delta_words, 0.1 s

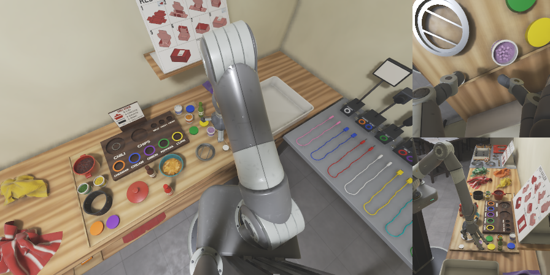R 75 829 519, 0 100 0, -3 0 100, 63, tips 0 -44 176, 30 123 159, 0 42 178, -30 123 159. Base. Camera 922, 0 86 51, 100 0 0

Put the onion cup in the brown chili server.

R left 2 away 2 tipaway 0 close 1t500500500i500502498m500500501r500502498 B500500500
